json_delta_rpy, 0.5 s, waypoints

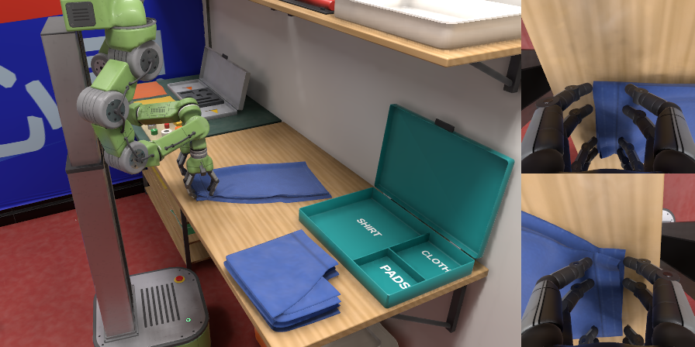R 252 -59 22, 0 0 -100, -100 -1 0, 43, tips 18 -30 147, 18 30 146, -18 30 146, -18 -30 147. L 248 74 37, 0 0 -100, 100 1 0, 46, tips 18 31 147, 18 -31 147, -18 -31 147, -18 31 147. Base. Camera 44 -1551 920, 24 84 -48, 96 -29 -1

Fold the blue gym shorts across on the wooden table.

{"right": {"position": {"x": -1.2, "y": -1.8, "z": -4.5}, "rotation": {"roll": -0.1, "pitch": 0.0, "yaw": 0.0}, "grip": 0.36, "thumb": {"thumb_x": 0.0, "thumb_y": -0.2, "thumb_z": 0.0}, "index": {"index_x": 0.0, "index_y": 0.4, "index_z": 0.0}, "middle": {"middle_x": 0.0, "middle_y": 0.5, "middle_z": 0.0}, "ring": {"ring_x": 0.0, "ring_y": -1.1, "ring_z": 0.0}}, "left": {"position": {"x": -1.4, "y": -2.4, "z": -15.2}, "rotation": {"roll": -0.1, "pitch": -0.2, "yaw": 0.0}, "thumb": {"thumb_x": 0.0, "thumb_y": -0.2, "thumb_z": 0.0}, "index": {"index_x": 0.0, "index_y": 0.3, "index_z": 0.0}, "ring": {"ring_x": 0.0, "ring_y": -0.5, "ring_z": 0.0}}}
